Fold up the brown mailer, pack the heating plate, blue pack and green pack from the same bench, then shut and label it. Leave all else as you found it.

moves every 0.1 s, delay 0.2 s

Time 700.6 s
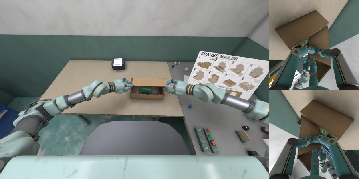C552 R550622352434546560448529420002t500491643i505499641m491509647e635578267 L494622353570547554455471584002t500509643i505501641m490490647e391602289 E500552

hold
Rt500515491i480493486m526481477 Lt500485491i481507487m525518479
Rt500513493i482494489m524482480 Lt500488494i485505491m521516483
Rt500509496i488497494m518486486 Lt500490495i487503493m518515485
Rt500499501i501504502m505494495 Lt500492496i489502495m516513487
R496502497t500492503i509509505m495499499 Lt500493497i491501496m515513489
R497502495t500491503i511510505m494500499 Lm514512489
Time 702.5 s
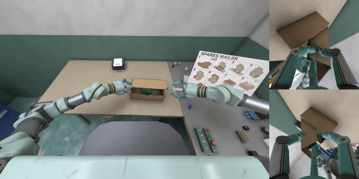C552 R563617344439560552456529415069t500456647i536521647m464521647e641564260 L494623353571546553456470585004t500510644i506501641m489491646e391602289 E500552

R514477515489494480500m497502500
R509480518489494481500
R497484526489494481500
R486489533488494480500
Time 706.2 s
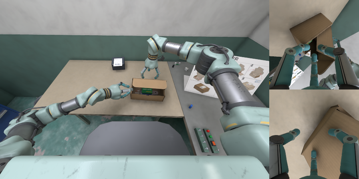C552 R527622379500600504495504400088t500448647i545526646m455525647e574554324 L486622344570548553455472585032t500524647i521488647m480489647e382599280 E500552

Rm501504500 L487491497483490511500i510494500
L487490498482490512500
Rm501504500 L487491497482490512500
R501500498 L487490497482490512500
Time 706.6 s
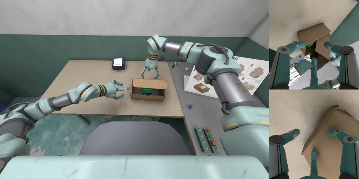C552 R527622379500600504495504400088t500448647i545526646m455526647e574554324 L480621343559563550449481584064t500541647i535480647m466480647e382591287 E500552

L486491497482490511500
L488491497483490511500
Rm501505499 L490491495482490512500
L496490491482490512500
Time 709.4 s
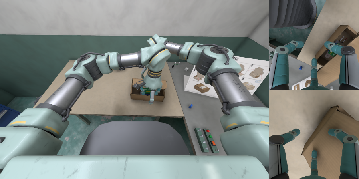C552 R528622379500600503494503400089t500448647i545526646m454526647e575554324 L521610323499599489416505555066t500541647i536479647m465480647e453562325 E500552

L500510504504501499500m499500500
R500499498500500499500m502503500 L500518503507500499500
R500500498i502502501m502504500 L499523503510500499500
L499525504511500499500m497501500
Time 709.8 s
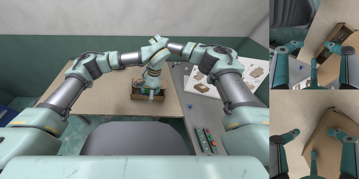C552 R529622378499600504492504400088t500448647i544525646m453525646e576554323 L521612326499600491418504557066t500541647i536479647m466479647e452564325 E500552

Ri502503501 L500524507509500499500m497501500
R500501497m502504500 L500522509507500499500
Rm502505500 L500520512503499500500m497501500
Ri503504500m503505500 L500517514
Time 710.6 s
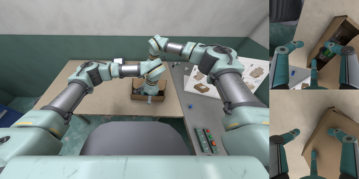C552 R529622378500600504491504400088t500448647i545525647m454525646e576553323 L522627334500600505418497557067t500541647i536479647m464479646e452570324 E500552

R500508494i503506500 L500501500507499499500m498502501
R500510493 L500500499506499499500e498497501
R500514492m502507501 L499500498505499500500
R500517492i502508500 L499499497504499500500e499491502
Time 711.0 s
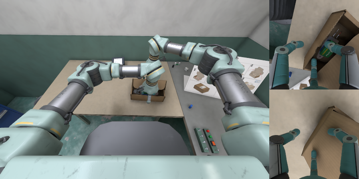C552 R529622377500600504491504400088t500448647i546524646m455525646e576554323 L522629335501599512418494557067t500541647i536479647m465479647e451570324 E500552

R500517492 L499498496m497502500
R501515494i502508501 L500498497503500499500m496502499
R501513494m501506501 L499498498
R501514494 L499498498
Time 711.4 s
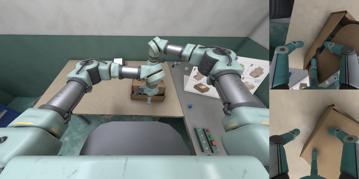C552 R529625376500600503492503400089t500448647i546526646m455527646e577555323 L522629334501599516418492557065t500541647i536479647m467479647e451568325 E500552

R500514494i502507501 L499496494m493502500
R500516495 L499494490
R500516495 L499489486500499500500m492502500
R501515495i502507501m501505501 L497484483m492502500
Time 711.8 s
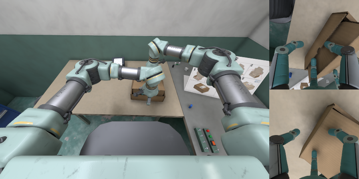C552 R529626376500600503491503400089t500448647i546526646m455527646e577556323 L522629333502598517418491557065t500541647i536479647m467479646e451568325 E500552

R500510496 L493477483m500499500
R500511496i501503501m500502501 L490473486m504498500
R500512496i501502501m500501501 L491479492
Ri501502501m500501501
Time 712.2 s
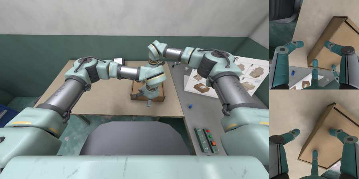C552 R529628375500600503492503400091t500448647i546529647m456529647e577558323 L520623328501598518418491557068t500541647i536479647m461481646e449563326 E500552

Ri501502501m499501501
R501512498m499501501
Ri500502501m498501501
Ri500501501m498500501
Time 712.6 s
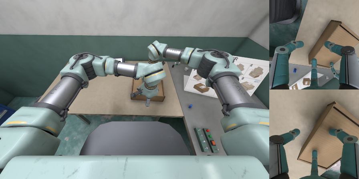C552 R529629375500600503492503400090t500448647i546528647m456528647e577558324 L519619327501598518418491557067t500541647i536479647m464479646e449562326 E500552

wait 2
Ri500501501m498500500
Ri500500501m497500500
L500500501
Ri499500501m497499501
hold
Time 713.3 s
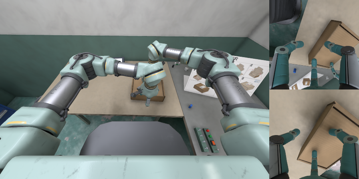C552 R529629375500600502492502400090t500448647i546527646m455527646e576558324 L519619327501598517418491557067t500541647i536479647m464479646e449562326 E500552

hold
R500495499t500504500i496498501m502497501 L495492504499505500500t500496500i496502500m503502500
R500479499t500512500i489493501m510493501 L491486508498510501500t500488500i489506500m510506500
R500463499t500512500i490494500 L486485513498516501500t500488500m510506500
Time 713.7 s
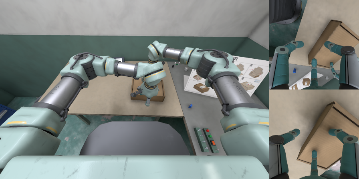C552 R529629375500600502492502400088t500448647i545526646m455526646e576558324 L518619327501599517419491558065t500540647i535480647m464480646e448561326 E500552

R499453499t500512500i490494500m511494500 L484489513498519502500t500488500i489506500m510506500
R499464497t500511500i490494500m511494500 L482493513497522502500t500495500i495503500m509505500
Rt500508498i489494497m511494497 L482496514497523502500t500495500i495503500m504502500
Rt500502500i498498500m503499500 L482498516497523502500i496502500m504502500
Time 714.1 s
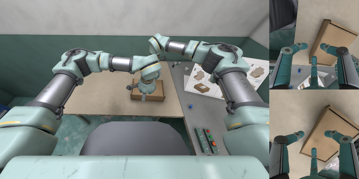C552 R529616374500600504492504400058t500464647i533519647m467518647e579549322 L513615331503599514433492574038t500526647i523486647m476487646e442557326 E500552

Rt500505499i494496498m507496498 L482499517497522502500t500493498i492505497m506503498
Rt500514496i483490494m517490494 L482498517497522503500t500499500i499501500m502501500
Rt500503500i496498499m505497499 L482497517497522502500
Rt500495502i505503502m494504502 L482497516497523502500i502499501
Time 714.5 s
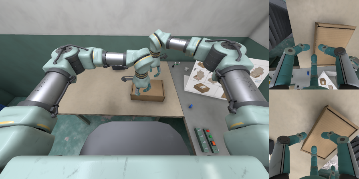C552 R529615374500600503492503400028t500476644i519511643m482510643e579549322 L507615338503600508459494591027t500521646i518489646m481489646e436554325 E500552

Ri510506504 L482498516497523502500
Rm493504502 L482498516497523503500
L482498516497523502500
L482498517497522502500
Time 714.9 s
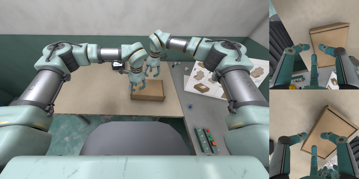C552 R529615374500600503492503400046t500468647i527515646m473516646e579549322 L501614343502600504482496598029t500523647i519489647m481489646e432550325 E500552

L480498518499521501500
L479499518506516498500
L477500518512511493500
L475501519517507489500
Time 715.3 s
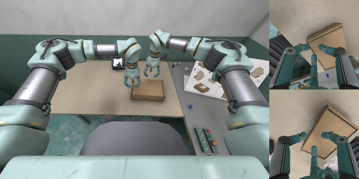C552 R529615374500600503492503400048t500468647i527516647m473516646e579549322 L495614350502600503508497600029t500523647i519489647m481489646e428548324 E500552

L474501520519506488500
L473502520519506488500
L474501521519506488500
L475502521519506488500
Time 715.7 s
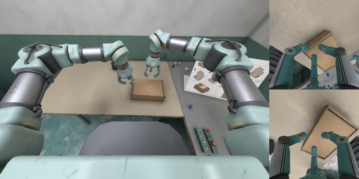C552 R529615374500600503492503400048t500468647i527516647m473516646e579549322 L485615359518595525514472595029t500523647i519489647m481489646e412552320 E500552

L475502521519506488500
L475502521519506488500
L474502521519506488500
L474502521519506487500
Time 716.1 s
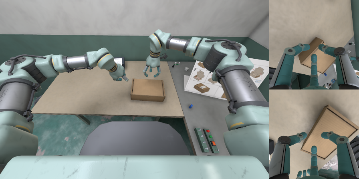C552 R529615374500600503492503400048t500468647i527516647m473516646e579549322 L478616366531585541516452586029t500523647i519489647m481489646e396560311 E500552

L474502521519506487500
L474502521519506488500
L475502521519506488500
L475503521519506488500
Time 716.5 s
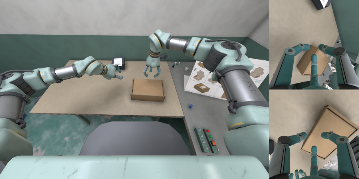C552 R529615374500600503492503400048t500468647i527516647m473516646e579549323 L470616375547568556513432572029t500523647i519489647m481489646e385570301 E500552

L476503521519506487500
L478502520518505488500
L482502517516505489500e496493498
L485502516514504490500e502474512
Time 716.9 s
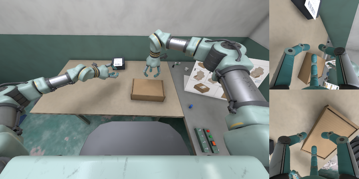C552 R529615374500600503492503400048t500468647i527516647m473516646e579549323 L461617383560547565506417555029t500523647i519489647m481489646e379577293 E500552

L486501514513503492500e508460522
L484499514512502494500e511462522
L484498512511502495500e512477518
L488498508508502495500
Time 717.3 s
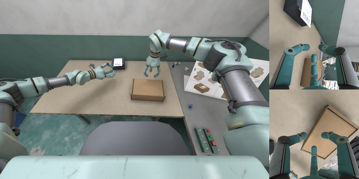C552 R529615374500600503492503400048t500468647i527516647m473516646e579549323 L456618388567530568499409541029t500523647i519489647m481489646e380567297 E500552

L494499503505502496500
hold
hold
hold
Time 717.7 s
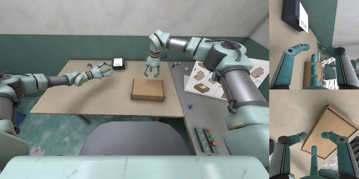C552 R529615374500600503492503400048t500468647i527516647m473516646e579549322 L452618391569522569496406534029t500523647i519489647m481489646e382565299 E500552

hold
hold
L502498498
R502498498 L503497497
R503498498 L503497497
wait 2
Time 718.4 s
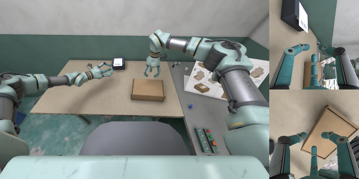C552 R529615374500600503492503400048t500468647i527516647m473516646e579549322 L453617391569522569496406534029t500523647i519489647m481489646e382565299 E500552

hold
B501500500
B507500496
B516500490
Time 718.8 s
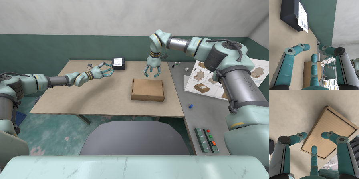C552 R530615374500600503492503400048t500468647i527516647m473516646e580549322 L453617391569522569496406534029t500523647i519489647m481489646e382565299 E500552

B523500486
B522499488
L502500501 B513499493
hold
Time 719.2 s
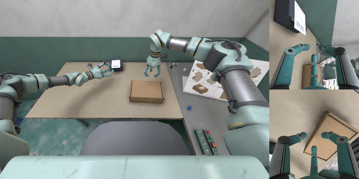C552 R530616374500600503492503400048t500468647i527516647m473516646e579549321 L453618391569522568496406534029t500523647i519489647m481489646e382565297 E500552

hold
hold
hold
hold
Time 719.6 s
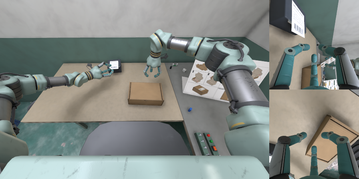C552 R530614374500600504492504400048t500468647i527516647m473516646e580548324 L453617391569521569496406533029t500523647i519489647m481489646e381565300 E500552

hold
hold
hold
hold
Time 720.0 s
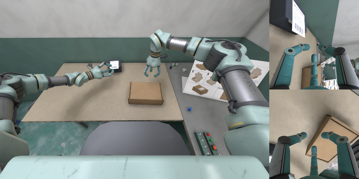C552 R529615374500600503492503400048t500468647i527516647m473516646e579549322 L453618390569522569496406534029t500523647i519489647m481489646e382565298 E500552

hold
hold
L500513507
L498527514
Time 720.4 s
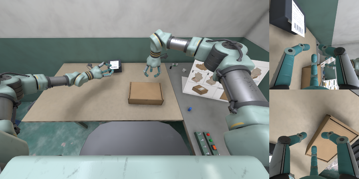C552 R530615374500600504492504400048t500468647i527516647m473516646e580549323 L453617391569522569496406534029t500523647i519489647m481489646e382565299 E500552

L498540518
L498542516
L500530510
hold
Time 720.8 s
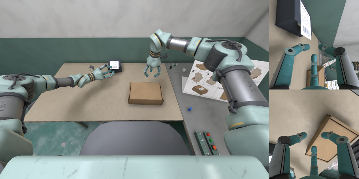C552 R529615374500600503492503400048t500468647i527516647m473516646e580549322 L452629396570522568496406534029t500523647i519489647m481489646e390572304 E500552

hold
L501498498
hold
hold
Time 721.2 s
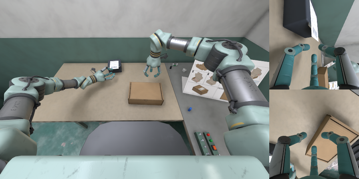C552 R529615374500600503492503400048t500468647i527516647m473516646e580549322 L452633397570522569496406534029t500523647i519489647m481489646e392575305 E500552

hold
hold
L500498499
hold
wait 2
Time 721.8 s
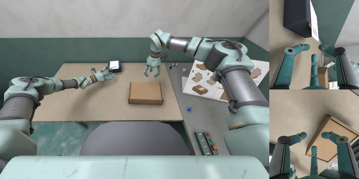C552 R529615374500600503492503400048t500468647i527516647m473516646e580549322 L452633397569522569496406534029t500523647i519489647m481489646e392575305 E500552

L500498508t500499500i499500500
L499498517t500494498i493504497m506504497
L499497522t500497500i497502500m502501500
L499496520t500495498i494504497m506504497
L499496516t500487494i484509491m516509492
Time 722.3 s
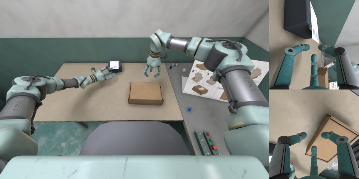C552 R530615374500600503492503400048t500468647i527516647m473516646e580549322 L451633401570521569496406534023t500519646i516490645m483490645e397575308 E500552

L498496512t500497501i498501502m502501502
L499496509i502499504
L499497506t500502504i504498505m497498505
L501497505t500497501i498501501m502501501
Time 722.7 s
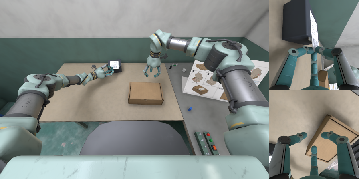C552 R529615374500600503492503400048t500468647i527516647m473516646e580549322 L450633407570522569496406534006t500512645i509495644m490495644e402576311 E500552

L501498503t500495500i496502500m505502500
Lt500494500i496503500m505503500
L501498499t500499500i496502500m505503500
Li496503500m505504499
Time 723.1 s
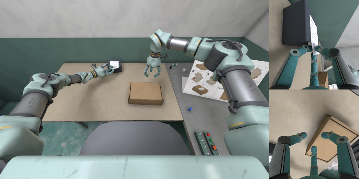C552 R529615374500600503492503400048t500468647i527516647m473516646e580549322 L450632410570522568496406534006t500511647i509495647m490494647e404577312 E500552

Lt500493496i494503496m508506495
Lt500481490i481511486m522513484
L501498499t500472482i471516473m532519471
L500495498t500470479i469518469m534520467
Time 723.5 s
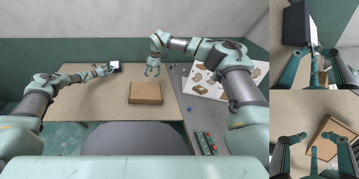C552 R529615374500600503492503400048t500468647i527516647m473516646e579549322 L450632410570522569496406534000t500510647i505497646m492495647e404577312 E500552

L500492497
L500483496t500472480
L500473495
L500463494
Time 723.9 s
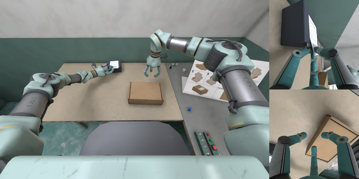C552 R529615374500600503492503400048t500468647i527516647m473516646e579549322 L450630410569522569496406534000t500507646i504498645m495496646e403575312 E500552

L501456495
L501454497
L502457498
L502470498
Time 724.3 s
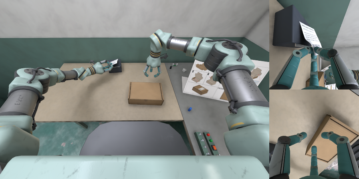C552 R530615374500600503492504400048t500468647i527516647m473516646e580549322 L450619409569522569496406534000t500507646i504498645m494496646e396564311 E500552

L501484498
hold
hold
hold
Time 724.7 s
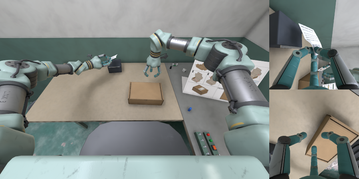C552 R529615374500600503492503400048t500468647i527516647m473516646e580549322 L450610409569522569496406534000t500507646i504498645m494496646e394559310 E500552

R493489489499498500500 L515498485500501501500
R486481481498497500500 L528498472500502501500
R486481481 L539498461500503500500
R492489488499498500500 L539498459
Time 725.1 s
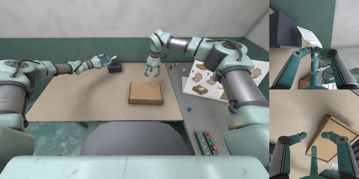C552 R528614372500600503493503400048t500468647i527516647m473516646e579547322 L452610407570522568496406534000t500507646i504498645m494496646e392558308 E500552

L539499460500503500500
R501499499 L538499463
L533499469e494533487
L527498474500502500500e498524492
